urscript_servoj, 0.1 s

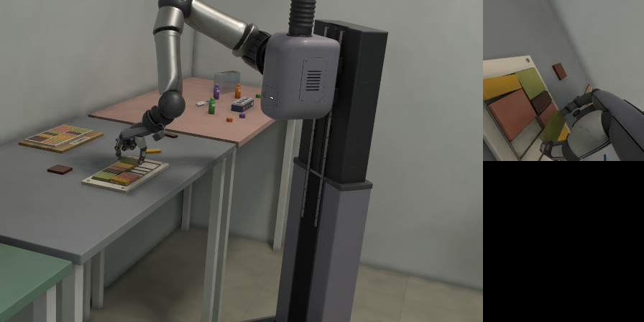R joints 120 15 30 118 66 68 -42, 453 -138 51, -3 -18 -98, 80 -60 9, 28, tips 12 12 104, 13 67 105, 5 37 53, -8 35 47. Torso joints 769. Base. Camera 969 1488 605, -44 -84 -30, -89 44 9
servoj([2.0962, 0.2648, 0.5245, 2.0641, 1.1509, 1.1918, -0.7268])
rq_move(167)
set_thumb([0.012, 0.012, 0.104])
set_index([0.013, 0.067, 0.105])
set_middle([0.005, 0.037, 0.053])
set_ring([-0.008, 0.035, 0.047])
set_torso([0.769])
set_base([0.000, 0.000, 0.0000])

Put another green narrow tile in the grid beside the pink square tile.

servoj([2.0412, 0.1780, 0.5866, 1.9864, 1.2930, 1.2905, -0.6747])
rq_move(215)
set_thumb([0.013, 0.025, 0.103])
set_index([0.014, 0.054, 0.104])
set_middle([0.005, 0.038, 0.053])
set_ring([-0.009, 0.035, 0.047])
set_base([0.000, 0.000, 0.0001])
